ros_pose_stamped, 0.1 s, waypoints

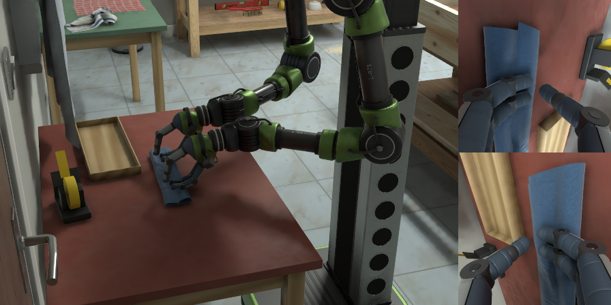R 489 -72 798, 71 0 -71, -71 0 -71, 7, tips 0 -14 145, 12 11 146, -12 11 146. L 487 87 798, 71 0 -71, 71 0 71, 8, tips 0 14 146, 12 -11 146, -12 -10 146. Base. Camera 704 1566 1650, -22 -86 -46, -97 25 -1
right_pose: {position: {x: 0.4886, y: -0.0717, z: 0.7979}, orientation: {x: -0.653, y: 0.653, z: -0.269, w: 0.272}}
right_gripper: {position: 0.0075}
right_thumb: {thumb_x: 0.0000, thumb_y: -0.0137, thumb_z: 0.1455}
right_index: {index_x: 0.0115, index_y: 0.0111, index_z: 0.1458}
right_middle: {middle_x: -0.0115, middle_y: 0.0106, middle_z: 0.1456}
left_pose: {position: {x: 0.4875, y: 0.0874, z: 0.7981}, orientation: {x: 0.652, y: 0.654, z: 0.271, w: 0.270}}
left_gripper: {position: 0.0078}
left_thumb: {thumb_x: 0.0000, thumb_y: 0.0143, thumb_z: 0.1457}
left_index: {index_x: 0.0115, index_y: -0.0107, index_z: 0.1458}
left_middle: {middle_x: -0.0115, middle_y: -0.0105, middle_z: 0.1457}
base: {forward: 0.0000, left: 0.0000, turn_left: 0.000}

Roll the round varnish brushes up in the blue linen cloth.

right_pose: {position: {x: 0.4982, y: -0.0719, z: 0.7953}, orientation: {x: -0.655, y: 0.654, z: -0.268, w: 0.269}}
right_gripper: {position: 0.0116}
right_thumb: {thumb_x: 0.0000, thumb_y: -0.0139, thumb_z: 0.1457}
right_index: {index_x: 0.0115, index_y: 0.0148, index_z: 0.1470}
right_middle: {middle_x: -0.0115, middle_y: 0.0155, middle_z: 0.1476}
left_pose: {position: {x: 0.4945, y: 0.0868, z: 0.7956}, orientation: {x: 0.654, y: 0.654, z: 0.269, w: 0.267}}
left_gripper: {position: 0.0125}
left_thumb: {thumb_x: 0.0000, thumb_y: 0.0147, thumb_z: 0.1449}
left_index: {index_x: 0.0115, index_y: -0.0158, index_z: 0.1479}
left_middle: {middle_x: -0.0115, middle_y: -0.0147, middle_z: 0.1476}
base: {forward: -0.0001, left: 0.0004, turn_left: 0.001}
